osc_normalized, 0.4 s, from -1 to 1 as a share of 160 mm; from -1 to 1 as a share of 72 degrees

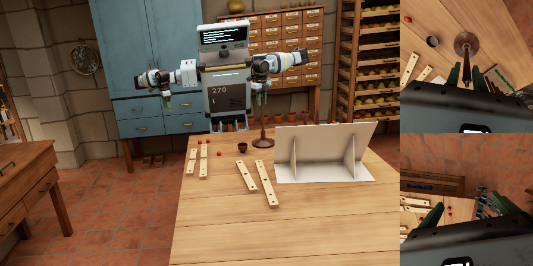R 313 -394 1027, 0 0 -100, -94 -34 0, 110. L 487 177 1056, 0 0 -100, -53 85 0, 28. Base. Camera 2177 -84 1567, -93 -6 -36, -2 99 -11

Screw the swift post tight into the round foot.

[0.000, 0.000, 0.000, 0.000, 0.000, 0.000, -1.00, 0.001, -0.002, -0.001, -0.001, 0.002, 0.536, 1.00, 0.000, 0.000, 0.000]
